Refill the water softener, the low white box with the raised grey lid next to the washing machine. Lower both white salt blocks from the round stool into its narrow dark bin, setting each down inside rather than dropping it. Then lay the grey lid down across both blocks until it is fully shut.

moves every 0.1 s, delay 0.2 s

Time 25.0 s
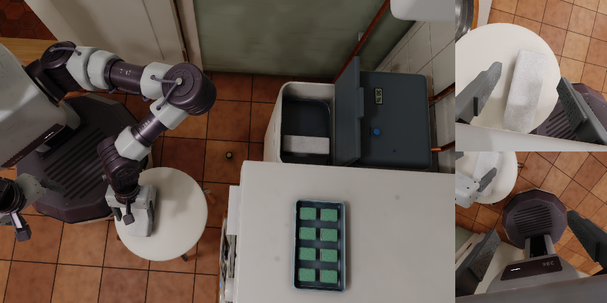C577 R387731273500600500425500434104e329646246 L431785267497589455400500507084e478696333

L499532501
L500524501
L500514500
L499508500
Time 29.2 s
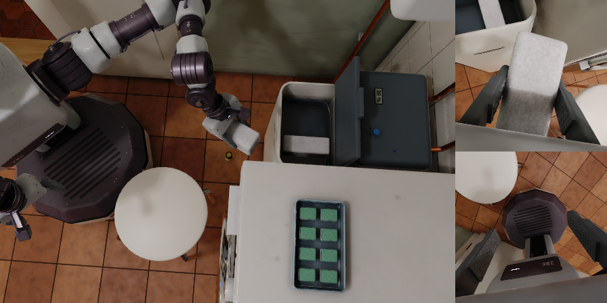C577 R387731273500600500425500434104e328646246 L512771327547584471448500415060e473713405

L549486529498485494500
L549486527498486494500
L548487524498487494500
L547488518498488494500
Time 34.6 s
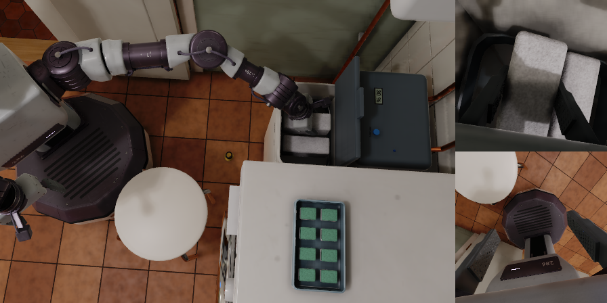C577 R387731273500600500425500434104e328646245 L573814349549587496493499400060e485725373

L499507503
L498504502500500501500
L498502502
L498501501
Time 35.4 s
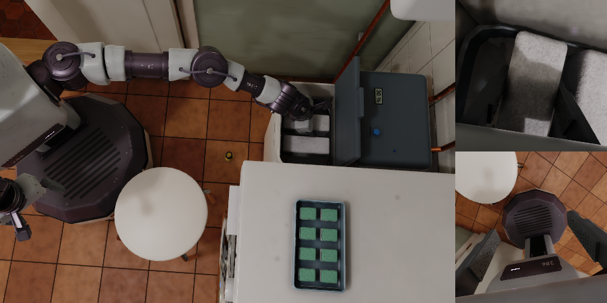C577 R387731273500600500425500434104e328646245 L574821350545589497493500400060e485732365

L498495500
hold
hold
hold
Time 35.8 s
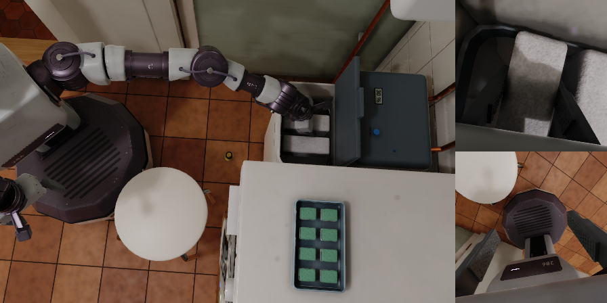C577 R387731273500600500425500434104e328646246 L574821350545589497493500400060e485732365

L497494500
hold
hold
hold
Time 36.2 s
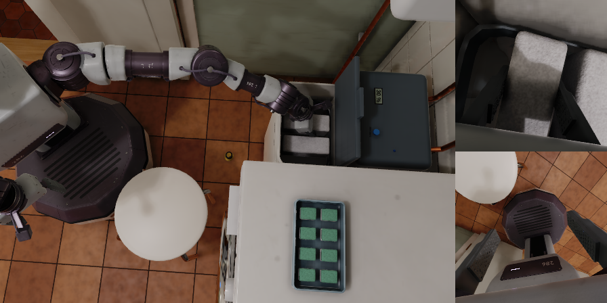C577 R387731273500600500425500434104e328646246 L574821350545589497493500400060e485732365

L499497500500500500510
L499498500500500500508
hold
hold
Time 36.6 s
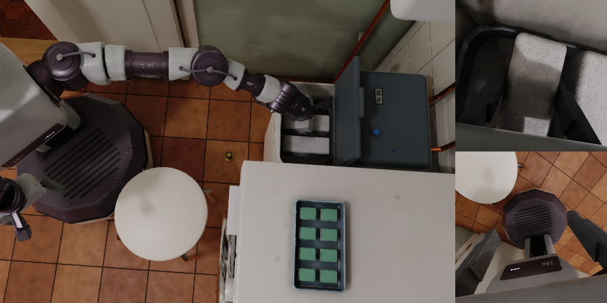C577 R387731273500600500425500434104e328646245 L574821350545589496493500400064e485732365

L498499501
L497497501
L497493501
L496485500
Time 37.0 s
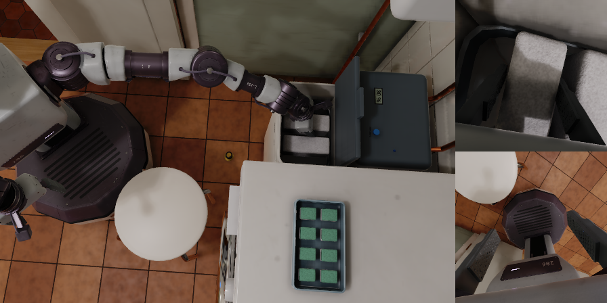C577 R387731273500600500425500434104e329646246 L574821350545589496493500400068e485732365

L494477501
L492469501500500499500
L491462501500500498500
L491457501500500498500
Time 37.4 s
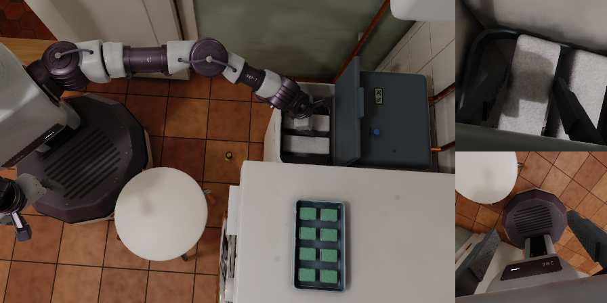C577 R387731273500600500425500434104e329646246 L573814351545589497493500400068e485728369

L491453501500500497500
L491450499500500495500
L491449498499500492500
L492446496499499489500
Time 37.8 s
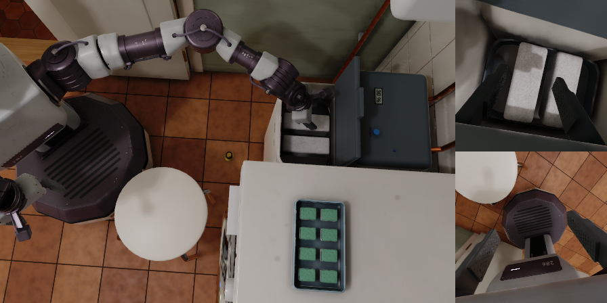C577 R387731273500600500425500434104e329646246 L569796351549587496492500400068e483717381

L494444495499499486500
L496443493499500484500
L499444492499500483500e492496517
L504446491498500482500e495495511
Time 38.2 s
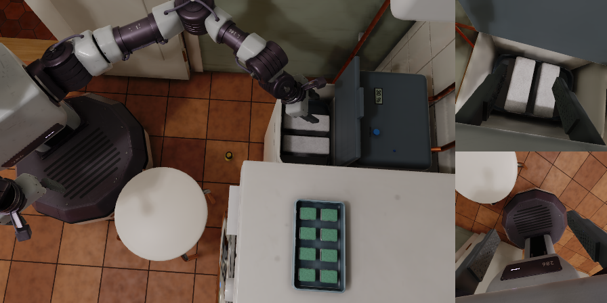C577 R387731273500600500425500434104e329646246 L566773349564577496493500400068e479713393

L508447490498500482500
L512448490498500482500
L515450489499500482500
L514455490499500483500
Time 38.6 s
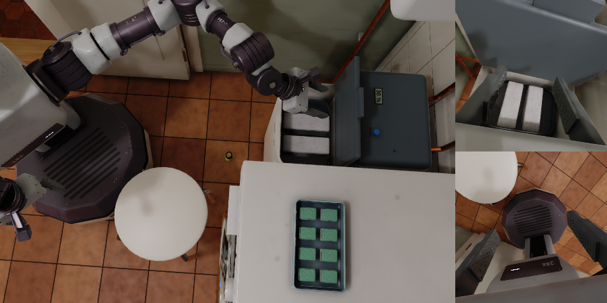C577 R387731273500600500425500434104e329646245 L569751345581558494492500400068e476711399

L511462491499500485500
L508472494499500489500
L505482496499500493500
L501491498
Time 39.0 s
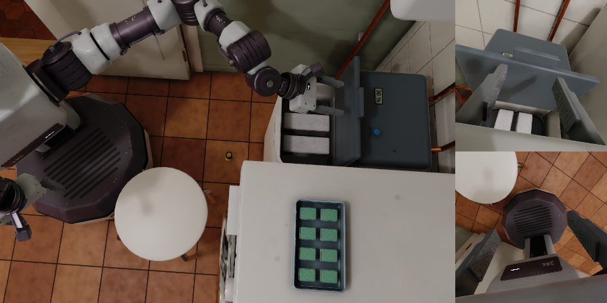C577 R387731273500600500425500434104e329646245 L575734341592538493493501400068e476710399

hold
L499498500
hold
L499499500500500500525
L501499500
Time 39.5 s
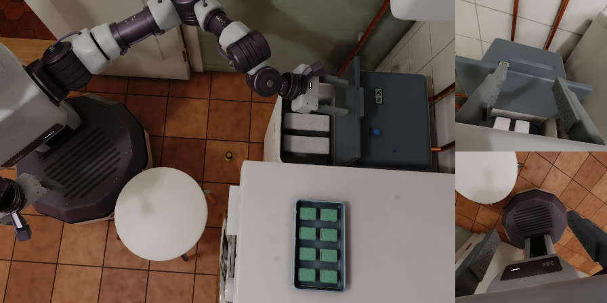C577 R387731273500600500425500434104e329646245 L576731340594534493493500400068e476711399

L503500500
L507501499
L511503499
L514504498
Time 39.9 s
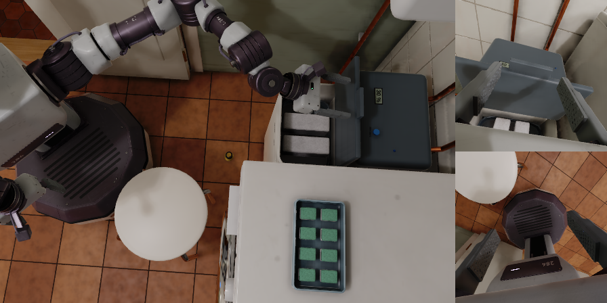C577 R387731273500600500425500434104e329646245 L577731340594534493493500400089e476710399

L515504498e504495489
L515504499
L514503499
L512503499
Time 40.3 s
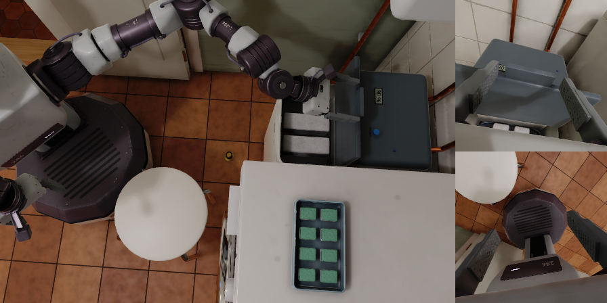C577 R387731273500600500425500434104e329646245 L583734340594535493493500400093e477709395

L509502499
L506500499
L503500500
hold
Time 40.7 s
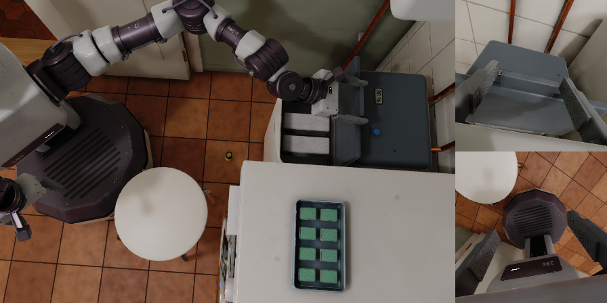C577 R387731273500600500425500434104e329646246 L589736339594535493493500400093e479709392

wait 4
L499499501
hold
hold
hold
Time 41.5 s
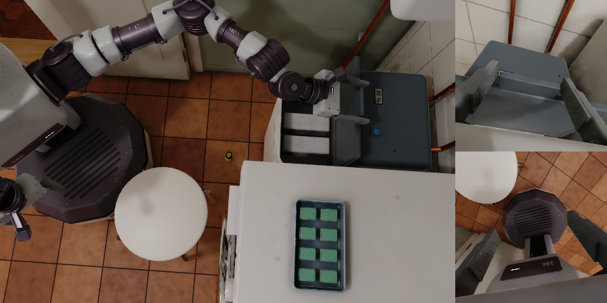C577 R387731273500600500425500434104e329646246 L590736339594534493493500400093e479709391

L499498500500500500483
hold
hold
hold
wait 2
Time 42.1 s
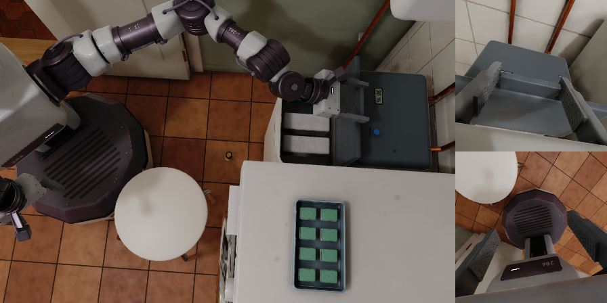C577 R387731273500600500425500434104e329646246 L590736339594535493493500400081e479709391

L497498501
L493498501500500501500
L487498502500500502500
L477500503500501504500
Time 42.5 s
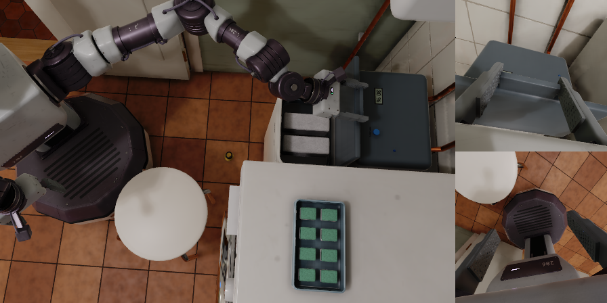C577 R387731273500600500425500434104e329646246 L590736339594534493492500400080e479709391

L468502503501501507500
L462505504501500509500
L458508504500501510500
L455513505501501510500
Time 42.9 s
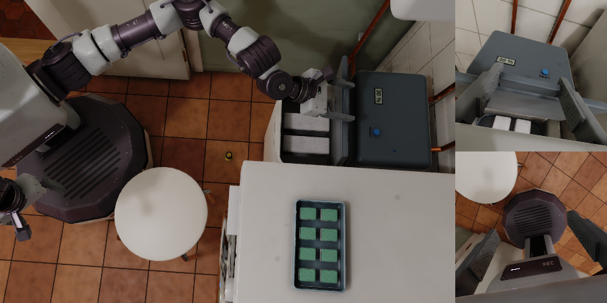C577 R387731273500600500425500434104e329646246 L579737340591541494493500400080e477709395

L455518505501500511500
L457522505500499511500
L460525504500499511500
L462529504501500512506
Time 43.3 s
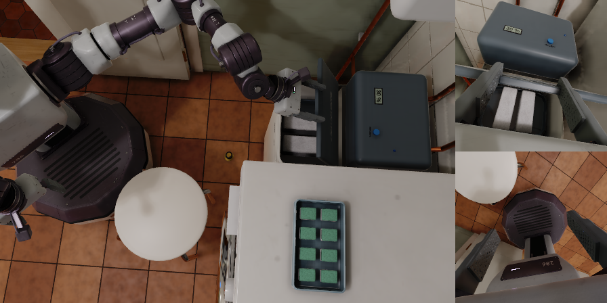C577 R387731273500600500425500434104e329646246 L561744341584553494492501400080e475710400

L465532504501501512500
L470533504501501511500
L474534503500500510500e498503504
L479533503500500509500
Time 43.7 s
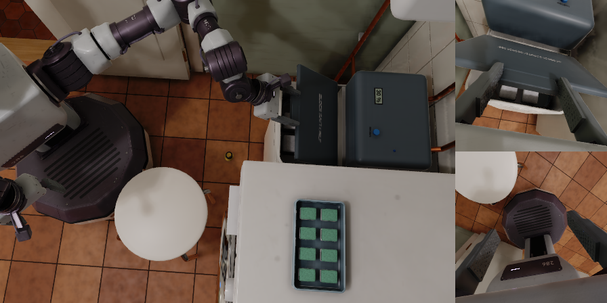C577 R387731273500600500425500434104e329646246 L547757342575565495492500400080e475712401

L482532503500500509500
L486530503501501508500
L489526502501501507500
L492521502500501506500
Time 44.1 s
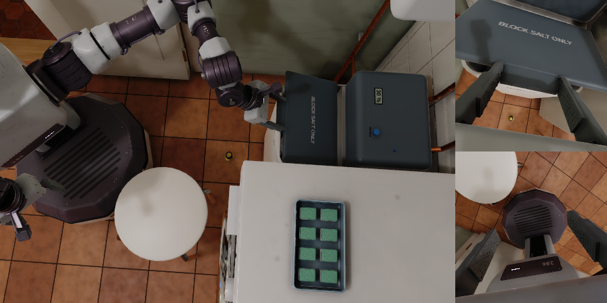C577 R387731273500600500425500434104e329646246 L539771343567574495493500400080e474713402

L494517502500501505500
L495513502500500504500
L496510502499500504500
L497508501
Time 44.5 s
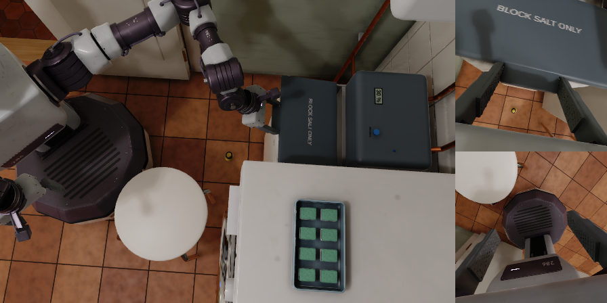C577 R387731273500600500425500434104e329646246 L537780343562578496493501400080e475715401

L498507501499501502500
L498506501499501502500
L498504502500501502500
L498504502
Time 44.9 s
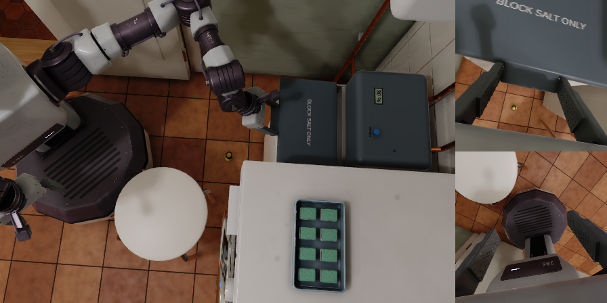C577 R387731273500600500425500434104e329646246 L536783343560580496493501400080e475716401

L498504502500501502500
L499503501
L499503501
L499503501499501502500
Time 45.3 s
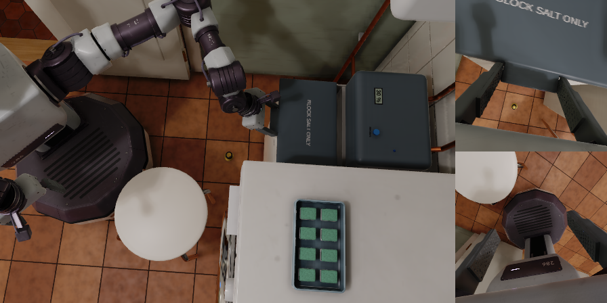C577 R387731273500600500425500434104e329646246 L536785343559581496493501400080e475716401

L499503501
L499502501
L499502501
L499502501
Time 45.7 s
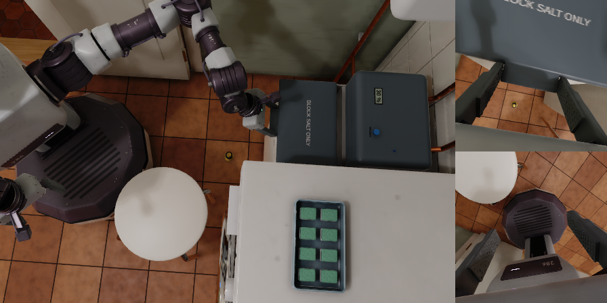C577 R387731273500600500425500434104e329646246 L536787343558582496493500400080e476716401

L499503502
hold
hold
L499499500500500500500
hold
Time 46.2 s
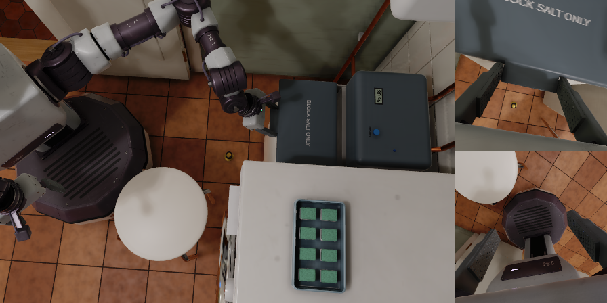C577 R387731273500600500425500434104e329646246 L536787343558581496493500400080e475716401

hold
hold
L500499500500500500524
hold
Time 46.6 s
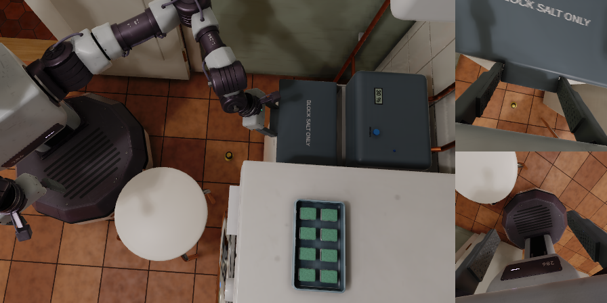C577 R387731273500600500425500434104e329646246 L536787343558581496493500400080e475716401

hold
L500499501
hold
hold
